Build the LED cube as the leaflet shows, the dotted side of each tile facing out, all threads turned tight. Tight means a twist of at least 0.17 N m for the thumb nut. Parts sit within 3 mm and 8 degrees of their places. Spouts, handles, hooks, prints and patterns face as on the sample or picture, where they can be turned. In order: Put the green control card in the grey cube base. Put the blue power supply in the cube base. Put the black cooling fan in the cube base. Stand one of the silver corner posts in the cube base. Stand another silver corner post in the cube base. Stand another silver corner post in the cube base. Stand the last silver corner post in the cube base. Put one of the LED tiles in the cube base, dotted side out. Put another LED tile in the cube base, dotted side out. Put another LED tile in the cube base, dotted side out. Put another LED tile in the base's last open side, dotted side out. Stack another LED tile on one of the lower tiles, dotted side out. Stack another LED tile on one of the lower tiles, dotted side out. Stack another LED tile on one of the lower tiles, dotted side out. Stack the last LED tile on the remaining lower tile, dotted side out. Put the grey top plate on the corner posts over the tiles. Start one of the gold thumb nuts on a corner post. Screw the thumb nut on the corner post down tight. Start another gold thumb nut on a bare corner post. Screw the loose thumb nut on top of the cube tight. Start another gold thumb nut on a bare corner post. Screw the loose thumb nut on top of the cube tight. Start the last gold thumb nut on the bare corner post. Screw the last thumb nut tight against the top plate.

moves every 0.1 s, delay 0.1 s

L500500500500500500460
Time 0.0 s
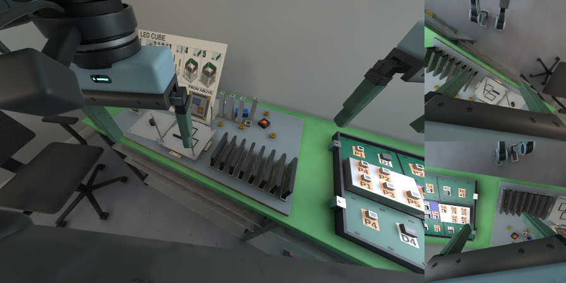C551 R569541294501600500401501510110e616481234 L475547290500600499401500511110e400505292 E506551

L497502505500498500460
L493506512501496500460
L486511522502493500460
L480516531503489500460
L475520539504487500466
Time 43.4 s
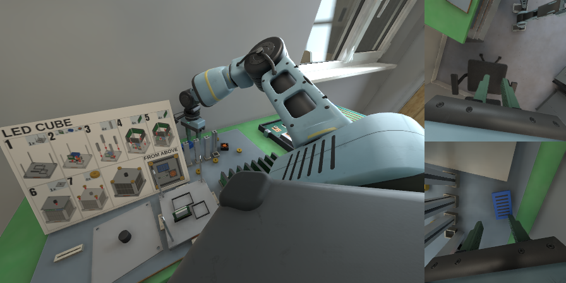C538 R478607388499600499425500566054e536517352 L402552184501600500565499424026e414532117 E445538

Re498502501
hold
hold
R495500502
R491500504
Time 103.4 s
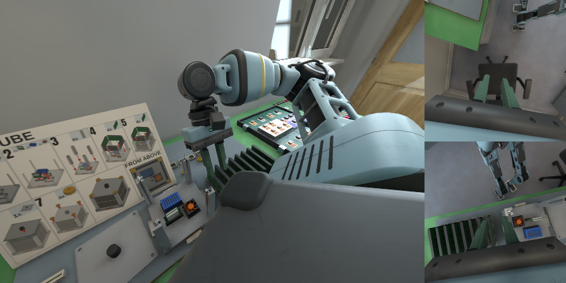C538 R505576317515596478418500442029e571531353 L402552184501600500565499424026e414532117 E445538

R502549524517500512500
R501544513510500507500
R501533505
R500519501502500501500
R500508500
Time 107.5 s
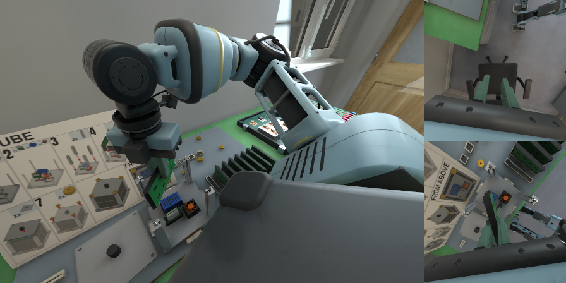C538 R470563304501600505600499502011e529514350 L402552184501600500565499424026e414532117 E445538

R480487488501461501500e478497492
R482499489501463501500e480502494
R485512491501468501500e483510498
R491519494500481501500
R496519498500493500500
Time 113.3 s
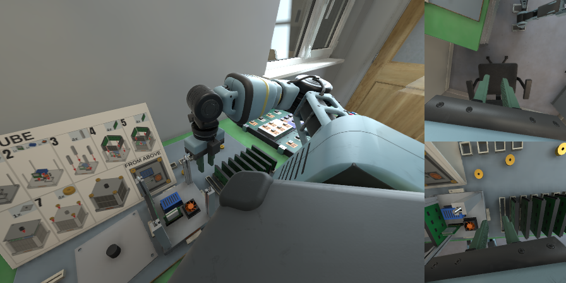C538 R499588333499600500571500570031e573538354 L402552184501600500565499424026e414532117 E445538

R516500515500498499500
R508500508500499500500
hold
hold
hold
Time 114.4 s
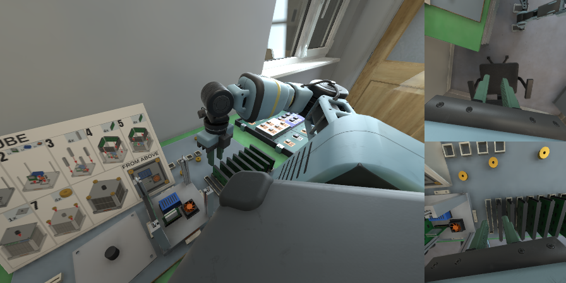C538 R503588337500600500570500571031e579540350 L402552184501600500565499424026e411532117 E445538

B509526455
B508522463
B505514476
B502505490
hold
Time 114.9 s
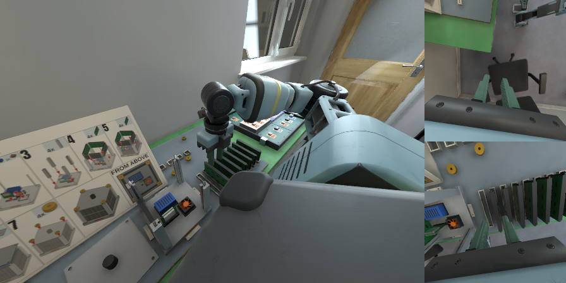C538 R504588338500600501570500571031e579540352 L402552184501600500565499424026e414532117 E445538

hold
hold
hold
hold
hold
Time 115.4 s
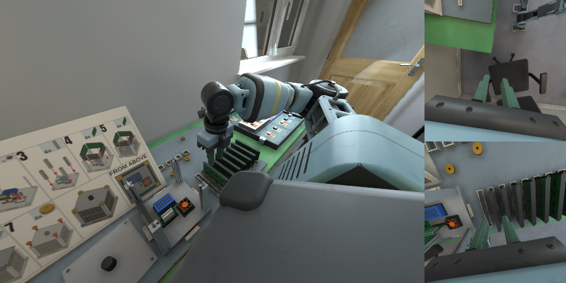C538 R504588338500600500570500571031e579540352 L402552184501600500565499424026e414532117 E445538

R501510500
R500520499
R500524499
R500522500
R501514500
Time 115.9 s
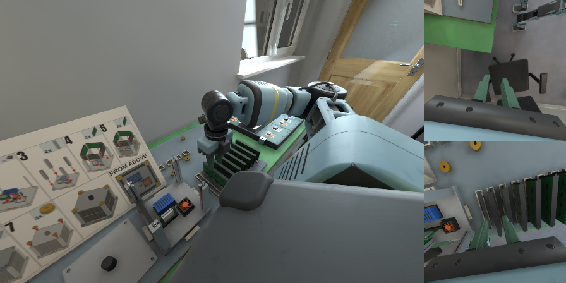C538 R504596337500600500570500571031e579542352 L402552184501600500565499424026e414532117 E445538

R500505500
hold
hold
R500508500
R500517500
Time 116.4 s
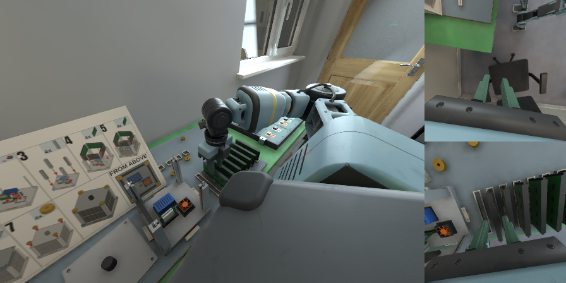C538 R504599337500600500570500571031e579542352 L402552184501600500565499424026e414532117 E445538

R500520500
R500518500
R501511500
R500504500
hold
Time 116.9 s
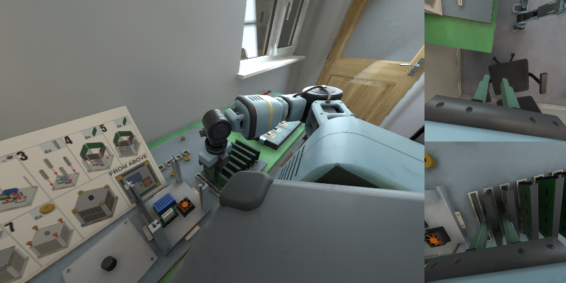C538 R504607337500600500570500572031e579543352 L402552184501600500565499424026e414532117 E445538

R500500500500500500469
hold
hold
hold
hold
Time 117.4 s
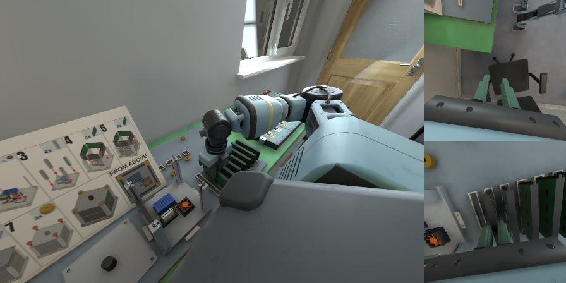C538 R504607337500600500570500572011e579543352 L402552184501600500565499424026e414532117 E445538

hold
R500493500
R500484500
R497471498
R494462495
R487457490500500499500
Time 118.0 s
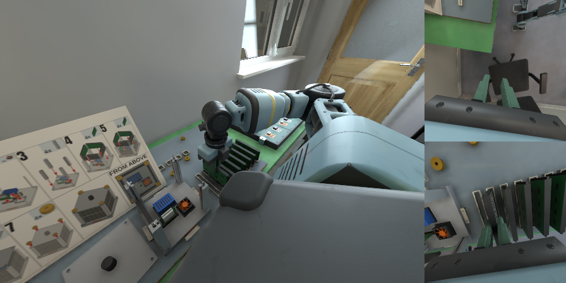C538 R503598337499600500570500571011e579542352 L402552184501600500565499424026e414532117 E445538

R481457485499500498500
R477458481
R476458480499500499500
R476459480498500499500
R476461481
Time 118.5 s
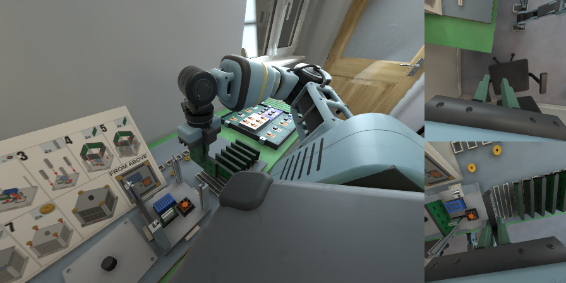C538 R491573327502600499570499571011e561528355 L402552184501600500565499424026e414532117 E445538

R477471482499500499500e467481499
R479483483499500499500
R487500489499500499500
R495510496
R500510500
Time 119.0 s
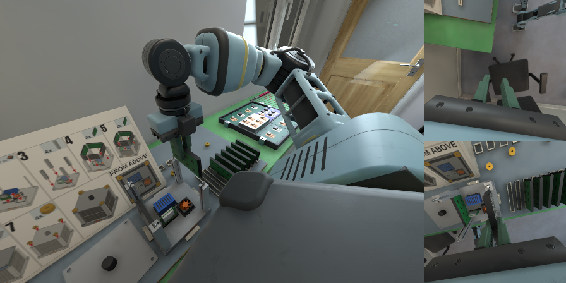C538 R483567321504600498570499571011e549522355 L402552184501600500565499424026e414532117 E445538

hold
hold
hold
R500503500
R500507500
R500508500
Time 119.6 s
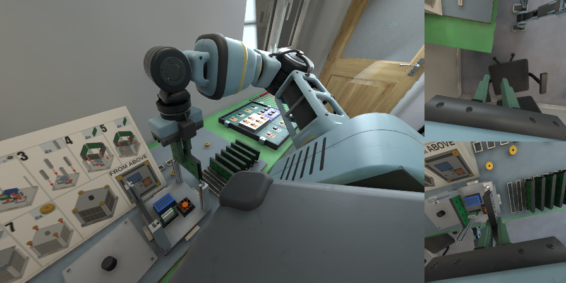C538 R483569321504600498570499571011e549523355 L402552184501600500565499424026e414532117 E445538

R500506500
R499505501
R498505502
R499505501
R499505500501500501500
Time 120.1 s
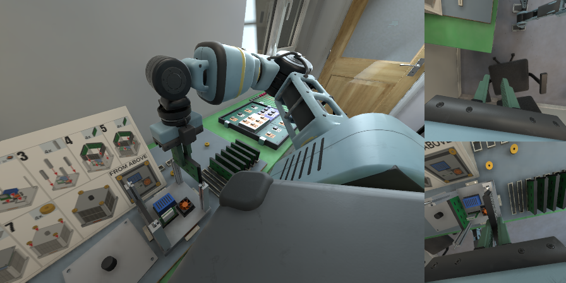C538 R482572321504600498570499571011e549524355 L402552184501600500565499424026e414532117 E445538

R500506500502500503500
R501506499503500503500
R501504500502500502500
R500501500
hold
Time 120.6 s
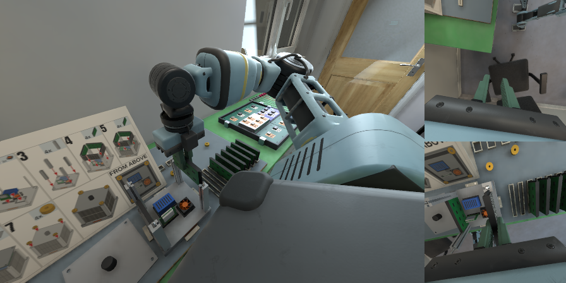C538 R483574321501600501570499571011e551524355 L402552184501600500565499424026e414532117 E445538

hold
R500506500
R501514500501500501500
R501525500
R500532500e498515503
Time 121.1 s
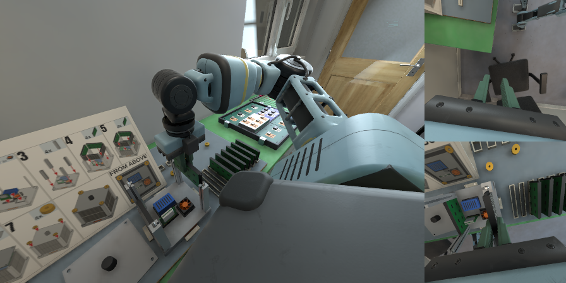C538 R483580321500600501570499571011e551526356 L402552184501600500565499424026e414532117 E445538

R500538500e497517503
R500540499e497517503
R500535499
R500529500
R500520500
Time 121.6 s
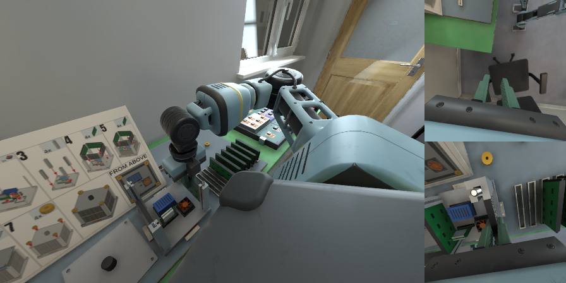C538 R483597320500600501570499572011e550533357 L402552184501600500565499424026e414532117 E445538

R500512500
R500506500
hold
hold
R501502500500500500517
hold
